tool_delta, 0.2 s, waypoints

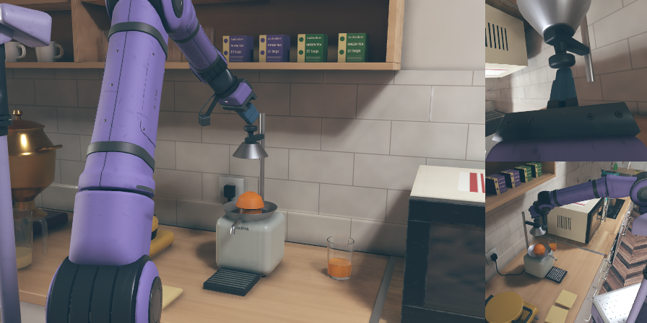R 24 121 1313, 57 70 42, -60 1 80, 0. Camera 539, 0 18 98, 100 -1 0

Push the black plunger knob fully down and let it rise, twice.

R504500505
